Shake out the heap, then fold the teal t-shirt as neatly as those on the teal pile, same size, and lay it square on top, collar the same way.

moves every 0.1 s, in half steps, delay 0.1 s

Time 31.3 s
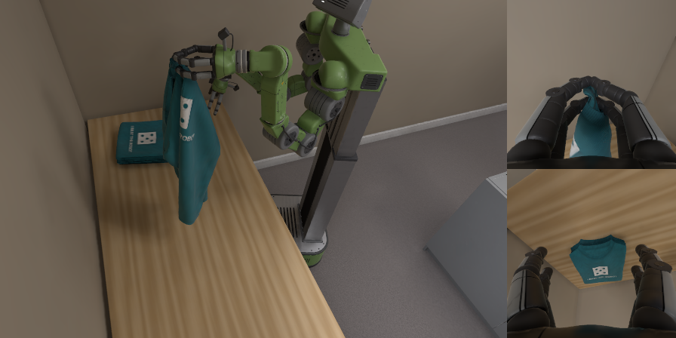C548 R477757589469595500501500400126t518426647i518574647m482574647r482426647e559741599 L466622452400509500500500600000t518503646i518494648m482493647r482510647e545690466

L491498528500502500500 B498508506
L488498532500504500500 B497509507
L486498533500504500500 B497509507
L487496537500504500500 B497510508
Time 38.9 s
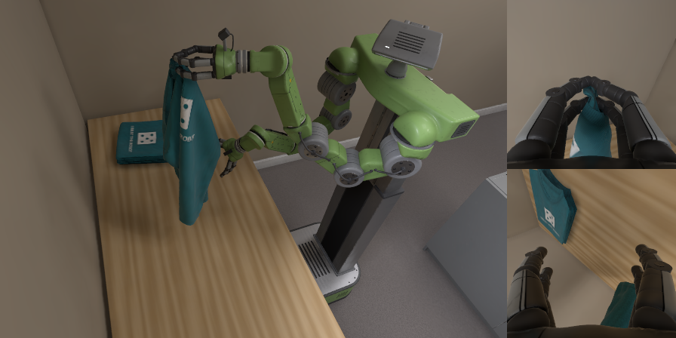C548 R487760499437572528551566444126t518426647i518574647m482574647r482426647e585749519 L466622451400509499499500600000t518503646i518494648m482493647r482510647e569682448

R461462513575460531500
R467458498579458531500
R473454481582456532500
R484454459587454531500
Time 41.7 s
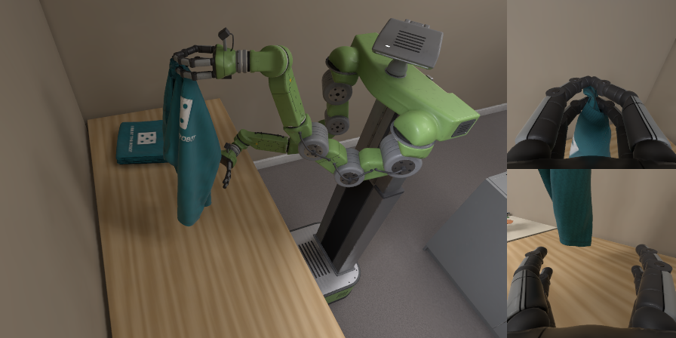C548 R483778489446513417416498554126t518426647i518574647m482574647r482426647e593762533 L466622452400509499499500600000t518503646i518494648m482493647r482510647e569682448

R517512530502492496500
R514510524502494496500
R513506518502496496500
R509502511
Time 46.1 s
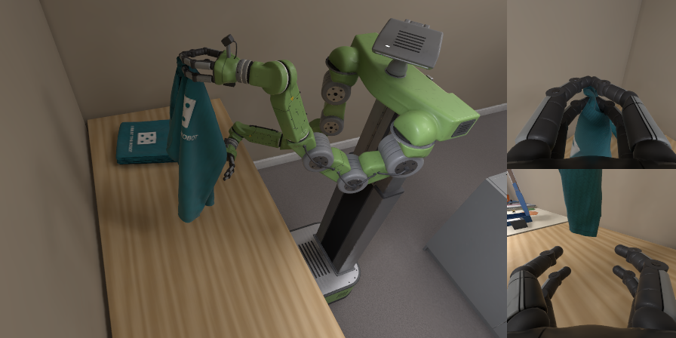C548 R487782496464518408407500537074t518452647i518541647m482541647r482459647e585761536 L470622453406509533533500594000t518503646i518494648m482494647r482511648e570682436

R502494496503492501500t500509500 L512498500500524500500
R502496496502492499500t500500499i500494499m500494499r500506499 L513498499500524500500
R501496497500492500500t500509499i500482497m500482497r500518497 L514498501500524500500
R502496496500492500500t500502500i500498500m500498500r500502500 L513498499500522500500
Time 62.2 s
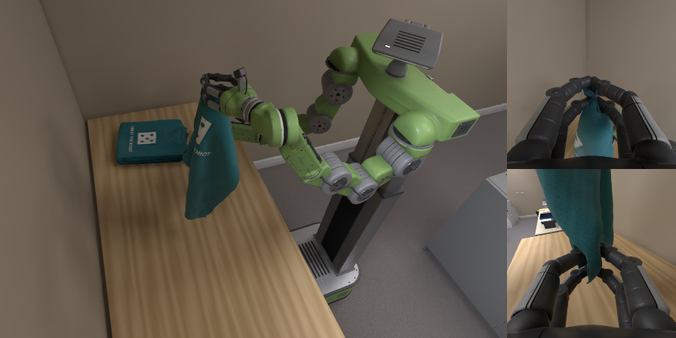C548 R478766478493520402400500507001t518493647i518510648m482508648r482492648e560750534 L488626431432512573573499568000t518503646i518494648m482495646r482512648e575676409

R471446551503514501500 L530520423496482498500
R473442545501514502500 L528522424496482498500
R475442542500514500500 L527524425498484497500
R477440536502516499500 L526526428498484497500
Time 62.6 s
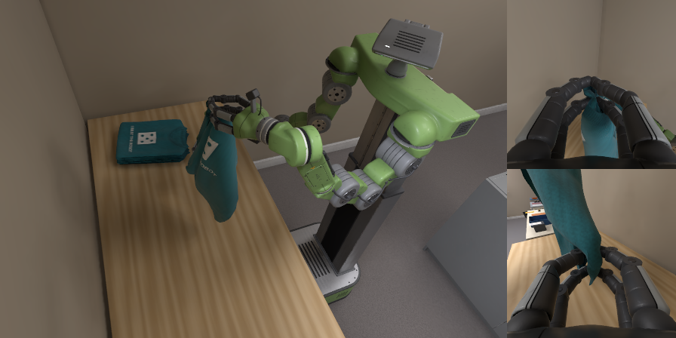C548 R472755489483521404401500517001t518493647i518510648m482508648r482492648e559748538 L493631415424514563564499577000t518503646i518494648m482495646r482512648e580681402

R476438530503516501500 L525526431496482498500e520526475
R477438524503514501500 L523528432497482499500e518528476
R477436520502514499500 L520530434499482498500e518526479
R477434513502516499500e489476501 L518530435498482497500e517522481
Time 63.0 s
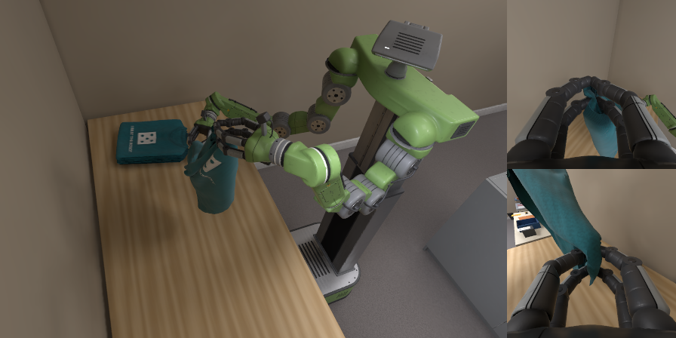C548 R466743495474524406404500527001t518493647i518510648m482508648r482492648e557745540 L497637400417516553554500584000t518503646i518494648m482495646r482512648e585687397

R478434506503518501500 L516530436497482495500
R479430503503518501500 L516534438497482495500
R480428505502518499500 L516540438497482495500
R480424505500518500500 L516542438497482495500
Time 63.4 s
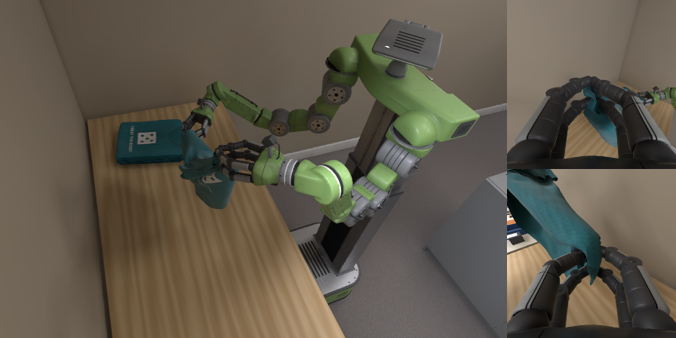C548 R461729496463526411408500538001t518494647i518511648m482508648r482492648e556741540 L499644386411520541542499591000t518503646i518494648m482495646r482511648e589692393

R479424503502518499500 L515544441499482494500
R480420502502520499500 L513550442499482494500
R481416504502520499500 L512552445497482495500
R481416504502518499500 L512556445497482495500
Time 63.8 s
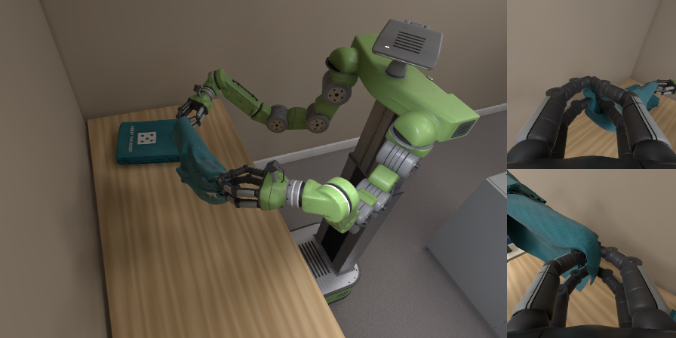C548 R456714497452527417414500550001t518494647i518511648m482508648r482492648e553736539 L501654374407524530530499595000t518503646i518494648m482494647r482511648e593697391

R480414502502518499500 L512558447497482495500
R482412501502518499500 L510562448498482492500
R483410503502518499500 L508564449498482492500
R485414502502518499500 L508562454497484495500
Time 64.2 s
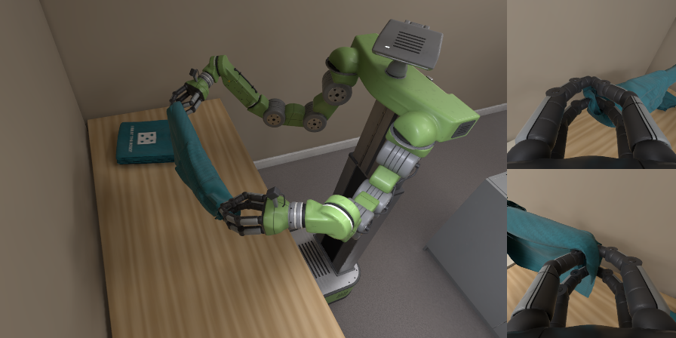C548 R451696497442529424420500560001t518493647i518511648m482508648r482492648e548727538 L503667362406528517518499598000t518503646i518494648m482494647r482511648e597705391

R488420502502518499500 L507556459498484497500
R490436503502514499500 L507544468498488497500
R493454504500510500500 L505532476498492497500
R498476505 L505516488
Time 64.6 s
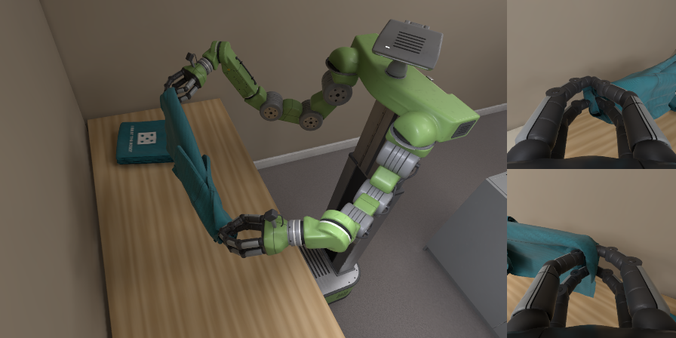C548 R448681497435531430426500568002t517493647i518511648m482508648r482492648e543717537 L503678354405531508508499600000t518503646i518494648m482495647r482512648e599712391

R501490506
L506498499499498498500
hold
hold
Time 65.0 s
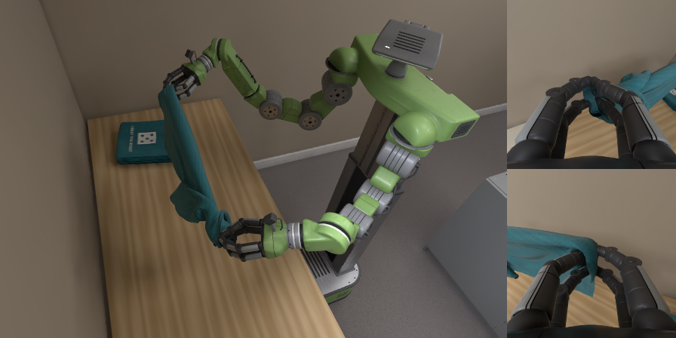C548 R447679497435531431427500569002t517493647i518510648m482508648r482492648e542715536 L503680353405531507507499600000t518503646i518494648m482495646r482512648e599713392

L505498497497500499500
hold
hold
hold
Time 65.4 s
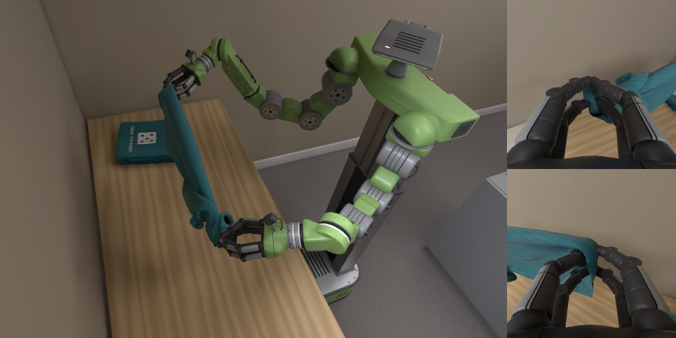C548 R447679497434530431427500569002t517493648i518510648m482508648r482492648e542715536 L503680353405531507507499600000t518503646i518494648m482495646r482512648e599713392

hold
hold
hold
hold
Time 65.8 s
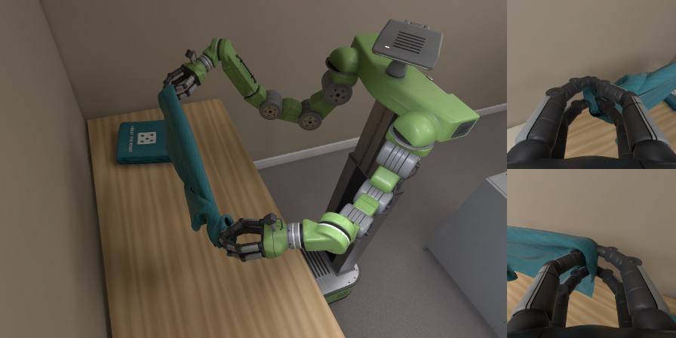C548 R447679497434530431427500569002t517493648i518510648m482508648r482492648e542715536 L503680353405531507507499600000t518503646i518494648m482495646r482512648e599713392

hold
hold
hold
hold
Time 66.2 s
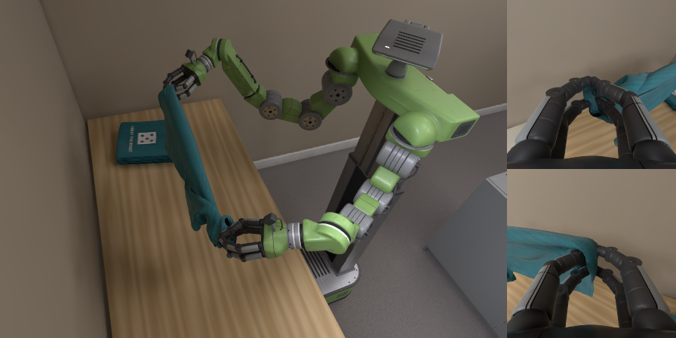C548 R447679497434530431427500569002t517493648i518510648m482508648r482492648e542715536 L503680353405531507507499600000t518503646i518494648m482495646r482512648e599713392

hold
hold
hold
hold
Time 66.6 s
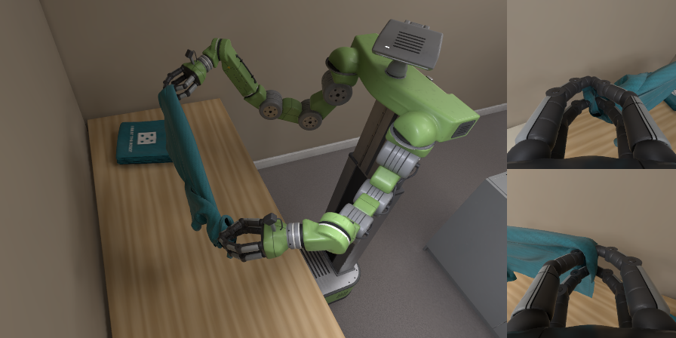C548 R447679497434530431427500569002t517493648i518510648m482508648r482492648e542715536 L503680353405531507507499600000t518503646i518494648m482495646r482512648e599713392

hold
hold
hold
hold
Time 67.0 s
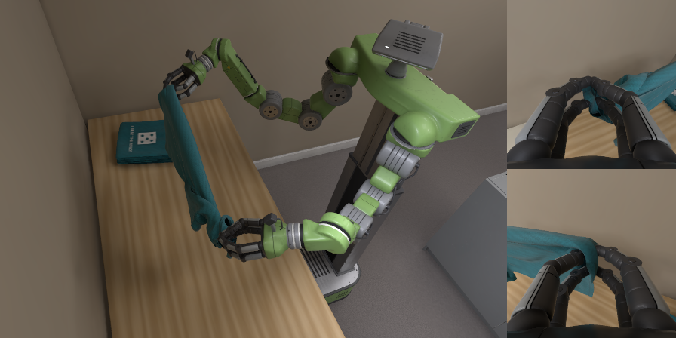C548 R447679497434530431427500569002t517493648i518510648m482508648r482492648e542715536 L503680353405531507507499600000t518503646i518494648m482495646r482512648e599713392

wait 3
R504512507502502499500 L507510501
R507526508 L508524502498500497500
R508544507502502496500 L509542504498500492500
R509558508503500494500 L510552506497500490500
R511568507505500493500 L513564507497500490500
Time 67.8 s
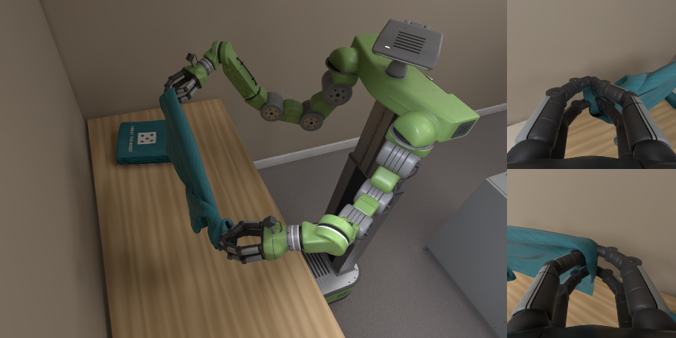C548 R448684497434532432428499569002t517493647i518510648m482508648r482492648e544718536 L503684354406533506507499600000t518503646i518494648m482495647r482512648e600716393

R512572509508502493500 L514570508497500490500
R514574508508502493500 L514570508497500490500
R513576507505500493500e513520499 L512572509499500489500e507538512
R513576507505500493500 L512572509498500488500
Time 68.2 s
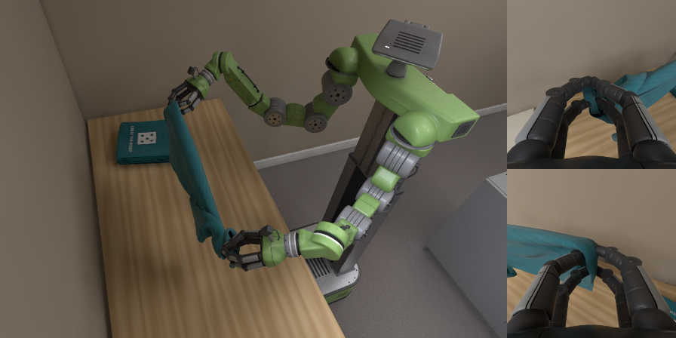C548 R450698498436539434428499569002t517493647i518510648m482508648r482492648e548725535 L505699355408539506506500600000t518503646i518494648m482495647r482512648e603723397

R513576507507502492500 L511572507498502488500
R513574507508502493500 L511572507499502489500
R515576506508500493500 L512572509499500489500
R515576506506500494500 L512572509497500490500
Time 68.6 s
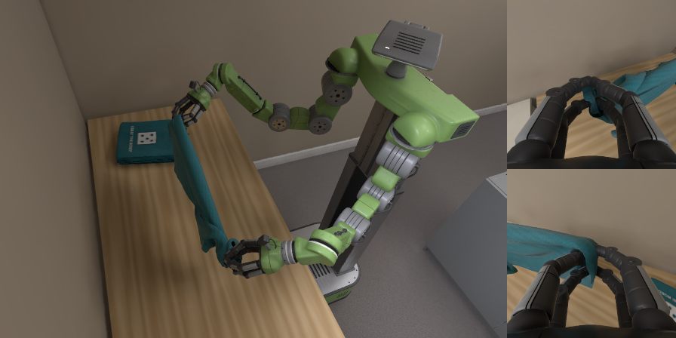C548 R452714498438545436428500570001t517493647i518510648m482508648r482492648e554731535 L507714357411545506506500600000t518503646i518494648m482495647r482511648e605730400

R515576506505500493500e514538497 L512572509497500490500e506514510
R513576507507500492500 L512572509499500489500
R512574505507502492500 L510570510499500489500
R512570505508502493500 L509566508497502490500
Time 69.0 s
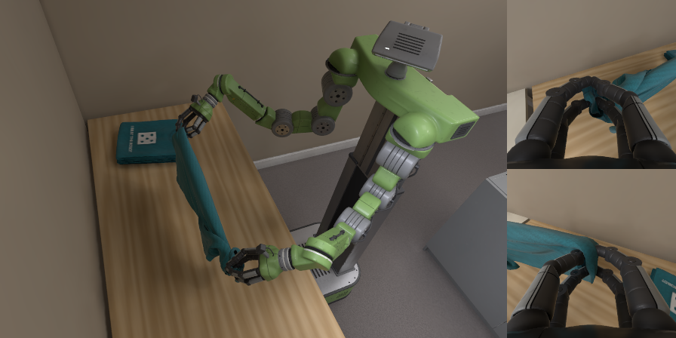C548 R455729499440551438428500569001t517493647i518510648m482508648r482492648e558738534 L509730359414551505506500600000t518503646i518494648m482495647r482511648e608736405

R514564504506500494500 L509562508497502490500
R512552505504500495500 L508548507498500492500
R509538504502500496500 L507532505499500494500
R505520504 L506514503
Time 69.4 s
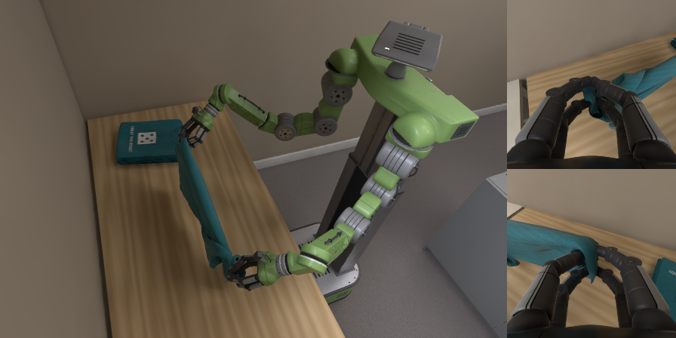C548 R456742499443556441428500570001t517493647i518510648m482508648r482492648e561742533 L510743360418557505506501600000t518503646i518494648m482495647r482511648e610740408

L504504502
hold
R504500502
hold
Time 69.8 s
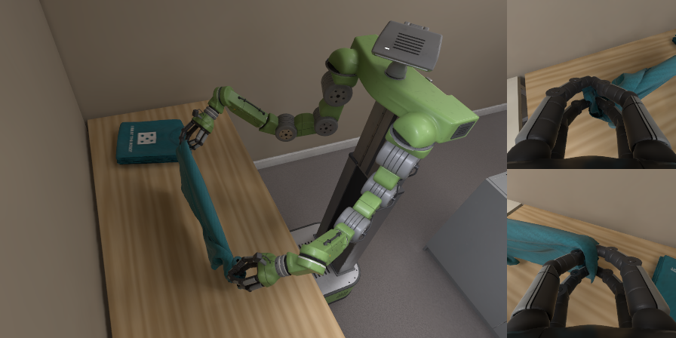C548 R457745499443557441428500569001t517493647i518510648m482508648r482492648e562743533 L511745361419558505506501600000t518503646i518494648m482495647r482511648e610741409

hold
hold
hold
hold
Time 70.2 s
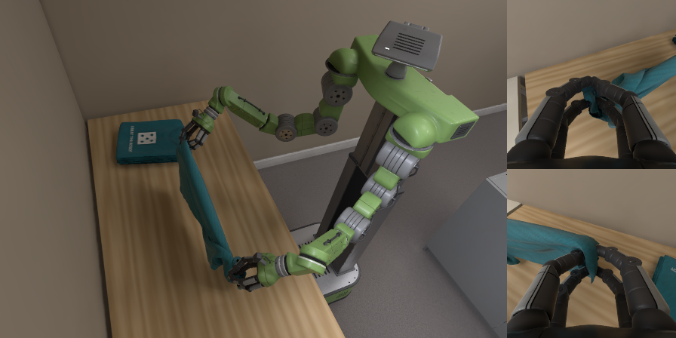C548 R457745499443557441428500569001t517493647i518510648m482508648r482492648e562743533 L511745361419558505506501600000t518503646i518494648m482495647r482511648e610741409

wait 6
Rt502512492i500479488m500480489r500520489
Rt502491498i500506499m500496497r500504497
Rt501490498
Rt501487500i500506499m500494497r500506497
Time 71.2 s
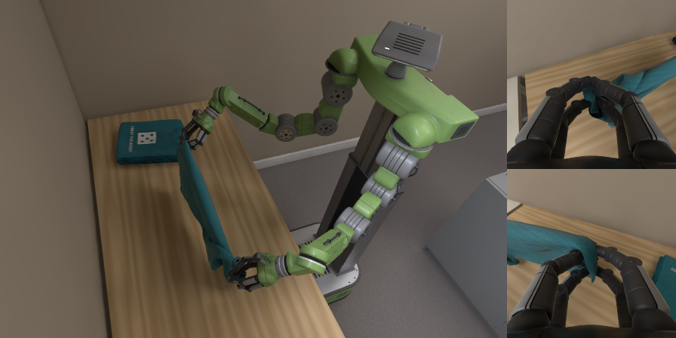C548 R457745499443557441428500569004t518490647i518510647m482508648r482492648e562743533 L511745361419558505506501600000t518503646i518494648m482495647r482511648e610741409

Rt500484501i500508500m500493496r500507496
Ri500508500
Ri500509501
Ri500510500m500492495r500508495
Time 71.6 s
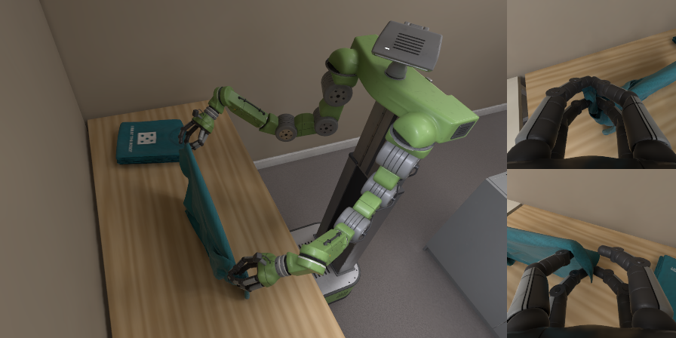C548 R457745500443557441428500570032t518471647i518519646m482508646r482491647e562743533 L511745360419558505506501600000t518503646i518494648m482495647r482511648e610741409

Ri500510500r500509495
Ri500507500
Rm500491495r500510495
hold
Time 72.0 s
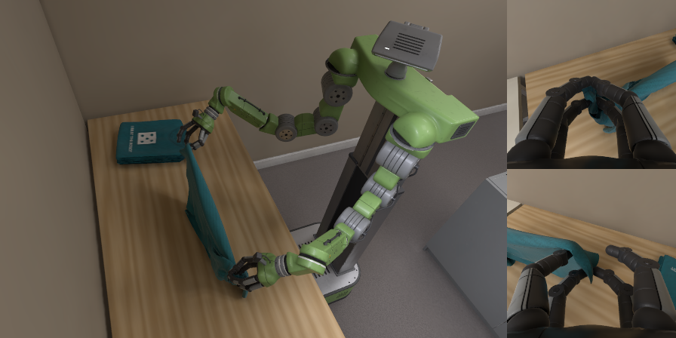C548 R457745500443557441428500570045t518469647i518530647m482508645r482491645e562743533 L511745360419558505506501600000t518503646i518494648m482495647r482511648e610741409

Rm500490495r500510495
Rm500490495
R502498503r500511495
hold
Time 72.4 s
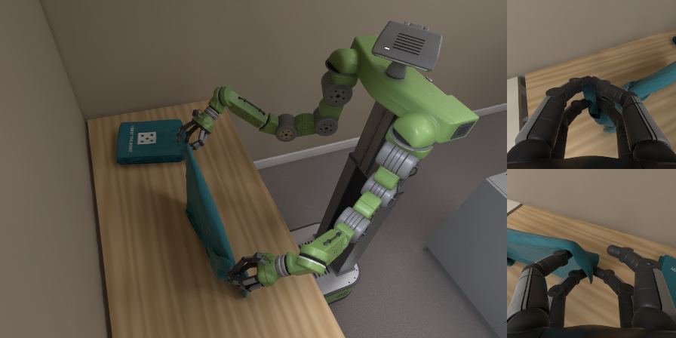C548 R457745500443557441428500570046t518469647i518531647m482508645r482491645e562743533 L511745360419558505507501600000t518503646i518494648m482495647r482511648e610741409

hold
hold
hold
hold
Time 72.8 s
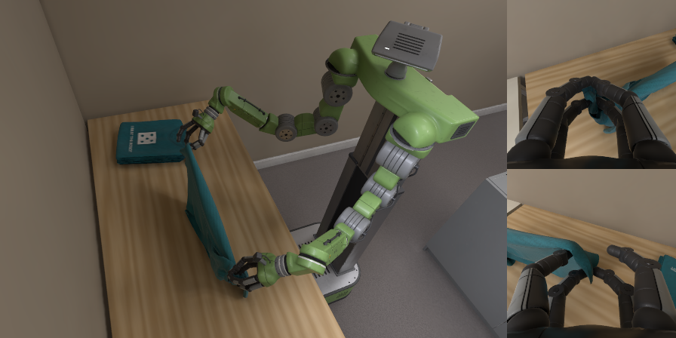C548 R457745500443557441428500570046t518469647i518531647m482508645r482491645e562743533 L511745361419558505507501600000t518503646i518494648m482495647r482511648e610741409

hold
hold
hold
hold
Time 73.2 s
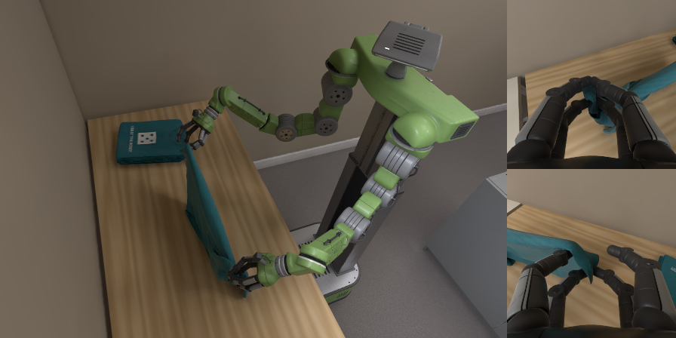C548 R457745500443557441428500570046t518469647i518531647m482508645r482491645e562743533 L511745361419558505507501600000t518503646i518494648m482495647r482511648e610741409

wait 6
R498484501e496484500 L499484498501500502500e499484498
R493466499497500502500m500490495 L494468497500500504500e493478492
R486444496496500505500 L487444493499500507500
R481434495494500506500 L483434491499500507500
R475416493494500506500 L479416487500500509500
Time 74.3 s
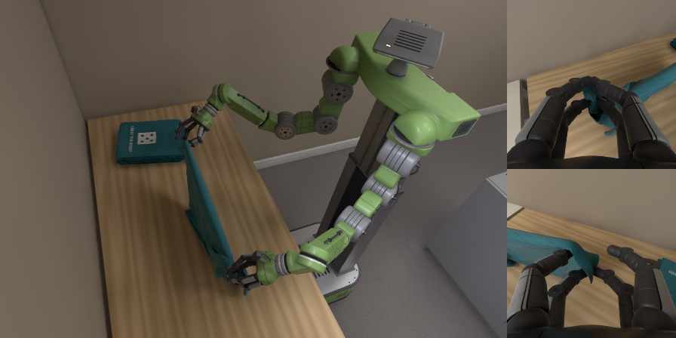C548 R455739499442556440428500570046t518469647i518531647m482508645r482491645e560739534 L509739360417556505507501600000t518503646i518494648m482495647r482511648e609737407

R475412493494500506500 L477412488500500509500
R475410493492500507500 L477410488500500509500
R475408493492500507500 L477408488501500511500
R475408493493500508500 L479408487501500511500
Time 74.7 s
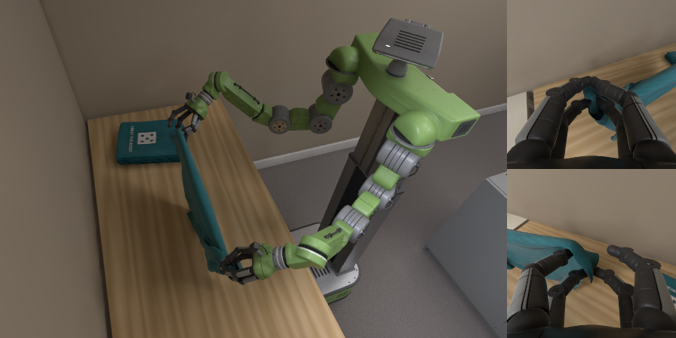C548 R449722498440551438428500569046t518469647i518531647m482508644r482491645e552731534 L504722357414551505507501600000t518503646i518494648m482495647r482511648e604729402

R475408493493500508500 L479408487501500511500
R475410493492500507500 L478408489500500512500
R475410493492500507500 L478410489500500512500
R476414495492500507500 L480416488500498509500
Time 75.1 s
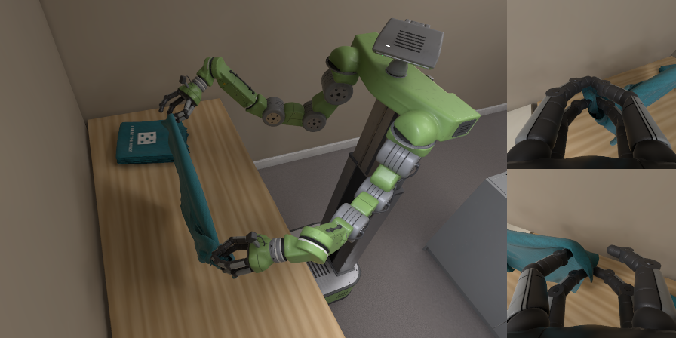C548 R443703496438545435428500569046t518469647i518531647m482508644r482491645e545721534 L498703354410544506507500600000t518503646i518494648m482495647r482511648e599719397

R479422496492502507500 L482422489500498509500
R485438497494502506500 L486440492499500507500
R490456499496500505500 L493456495498500505500
R497474499 L499476498
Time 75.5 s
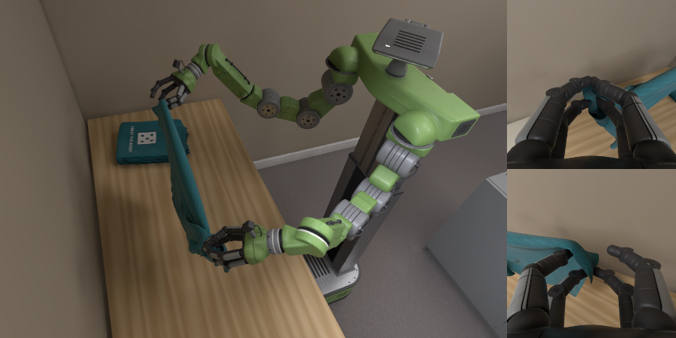C548 R438688494436539434428500569046t518469647i518531647m482508644r482491645e539711534 L493688352408539506507500600000t518503646i518494648m482495647r482511648e595709393

L503490501
L503498501
hold
hold
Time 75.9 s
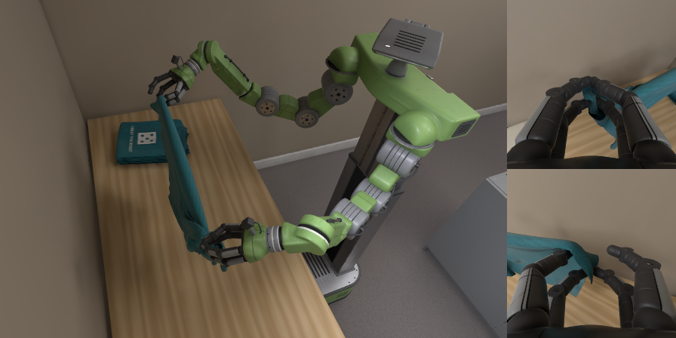C548 R437685494436538433428500569046t518469647i518531647m482508644r482491645e538709534 L493685352408538506507500600000t518503646i518494648m482495647r482511648e594707392

hold
hold
hold
hold
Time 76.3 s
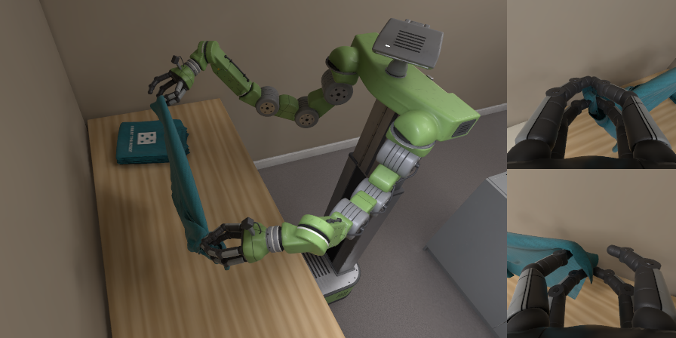C548 R437685494436538433428500569046t518469647i518531647m482508644r482491645e538709534 L493685352408538506507500600000t518503646i518494648m482495647r482511648e594707392

hold
hold
hold
hold
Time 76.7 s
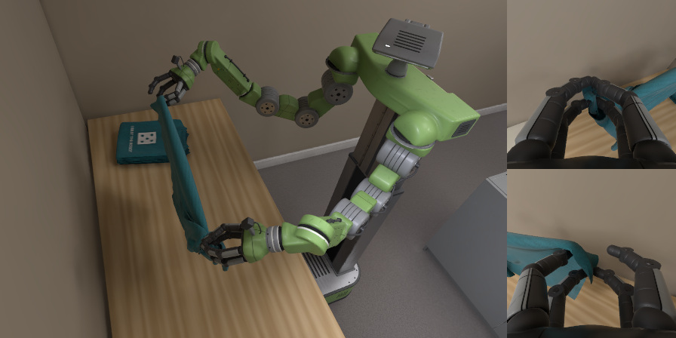C548 R437685494436538433428500569046t518469647i518531647m482508644r482491645e538709534 L493685352408538506506500600000t518503646i518494648m482495647r482511648e594708392

hold
hold
hold
hold
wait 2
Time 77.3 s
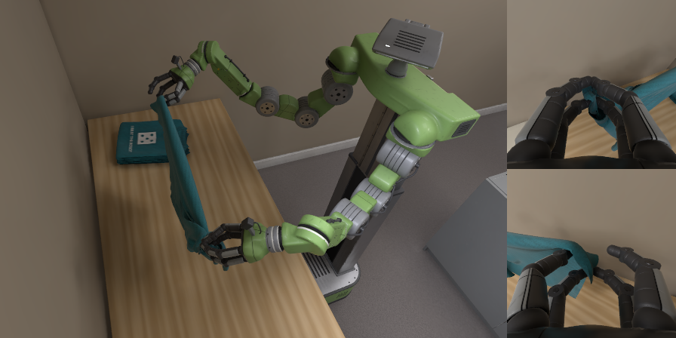C548 R437685494436538433428500569046t518469647i518531647m482508644r482491645e538709534 L493685352408538506506500600000t518503646i518494648m482495647r482511648e594708392

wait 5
Re497500499 Le502492503
hold
R510500506 L512498505
R519502510 L521502509
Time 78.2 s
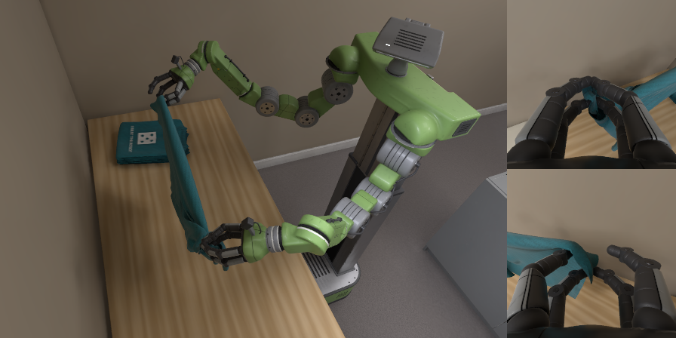C548 R437685494436538433428500569046t518469647i518531647m482508644r482491645e538709534 L493685352408538506507500600000t518503646i518494648m482495647r482511648e595707393

R533502514 L535502513
R543506519 L546506516
R552508523502500499500 L552508519502500499500
R556510526 L556510521501500497500
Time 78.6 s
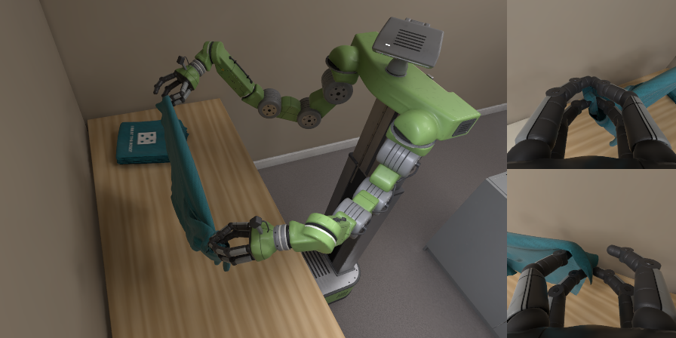C548 R443686496436538433428500569046t518468647i518531647m482508644r482491645e542713535 L498686354407537506506500600000t518503646i518494648m482495647r482511648e598710395

R558512525501500497500 L558512522
R556516526e529528511 L558514522499502498500
R556516526 L556514521501502497500
R555516524501498497500 L556516521
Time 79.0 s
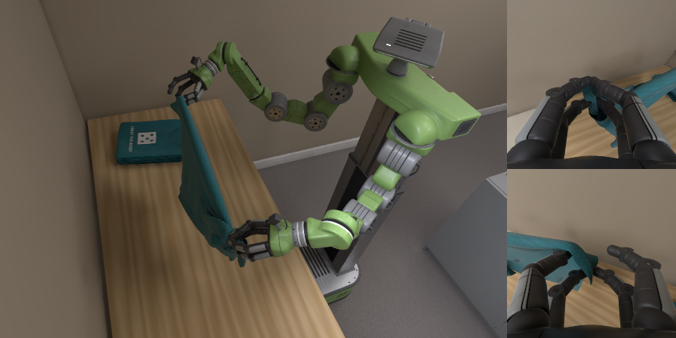C548 R454688501436539434428500570047t518468647i518531647m482508644r482491645e549719537 L510688358408538505506500600000t518503646i518494648m482495647r482511648e605716398

R555514524 L556516521
R555518524 L556518521499502498500
R555518524502500499500 L556518521
R555520524 L556518521500502496500
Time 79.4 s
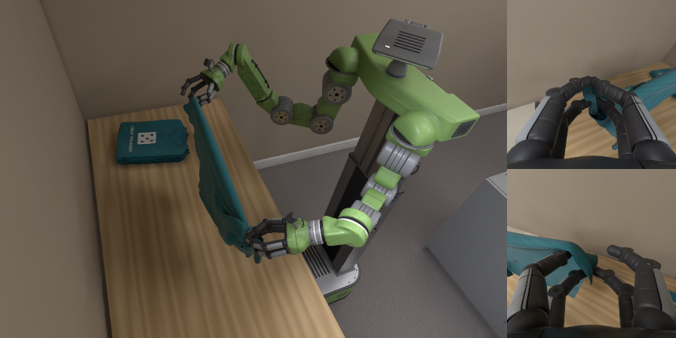C548 R465692506436539434428500570047t518468647i518531647m482508644r482491645e557724539 L521692362408539506506500600000t518503646i518494648m482495647r482511648e612722402

R554522522501498497500 L556520521
R552522523501498497500 L555522520
R552522523 L553522521
R552522523501500497500 L553522521501500497500
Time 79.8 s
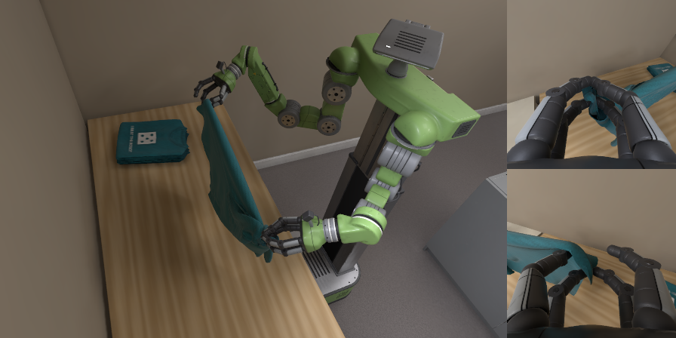C548 R476697510436540434428500570047t518468647i518531647m482508644r482491645e565729540 L532697366409540506506500600000t518503646i518494648m482495647r482511648e619726408

R552522523 L553522521
R552522523 L553524521
R554524522502498496500 L554524522500502496500
R557524523504498495500 L556524521499502494500
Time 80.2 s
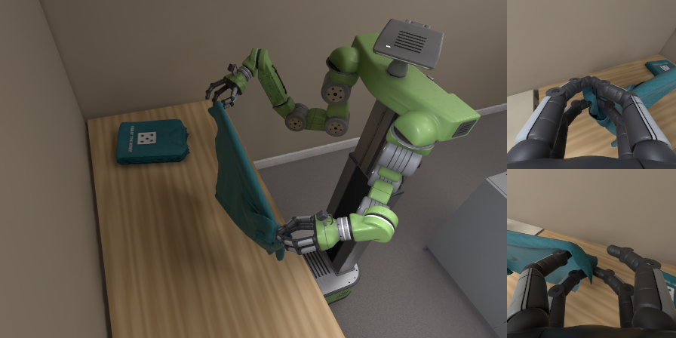C548 R486701514436541435429500570047t518468647i518531647m482508644r482491645e575733540 L542701370409541505506500600000t518503646i518494648m482495647r482511648e626730414

R559526524504498495500 L558526522498502492500
R560528526504500495500 L562528525501502493500
R563530526505500493500 L563528526501502493500
R562530525505498493500 L562530525500502491500
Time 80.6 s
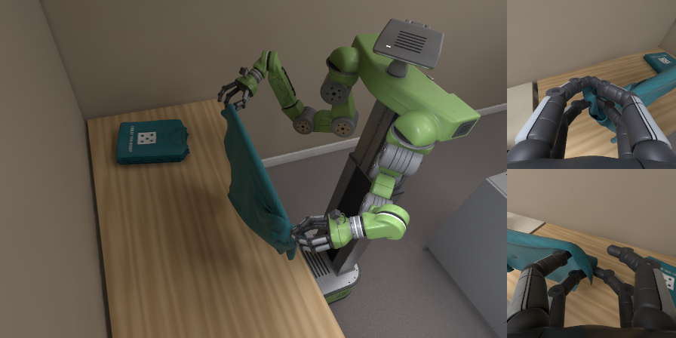C548 R498707519437545436428499570047t518468647i518531647m482508644r482491645e585736539 L554707374411545505506500600000t518503646i518494648m482495647r482511648e632733421

R557532523506498494500 L557532523500502491500
R549534521504498495500 L550534520501500493500
R539536517503500494500 L541536516501500493500
R530538513505500493500 L530538513500502491500
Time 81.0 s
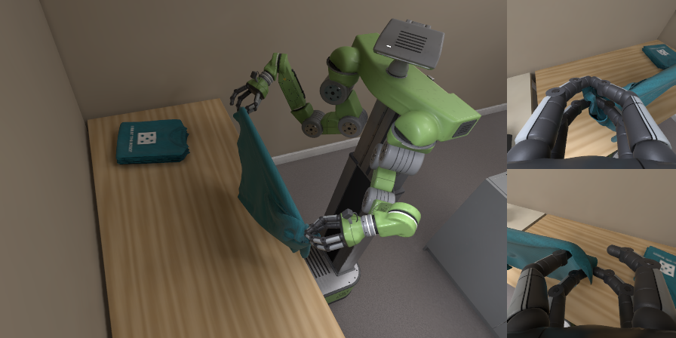C548 R510713523439549438428499570047t518468647i518531647m482508644r482491645e594738536 L566713379413549505506500600000t518503646i518494648m482495647r482511648e637735430

R516540507506498494500 L516540507500502491500
R503542501506498494500 L503542501500502491500
R488546495505500493500 L488546495500502491500
R479548491505500493500 L479548491500500491500
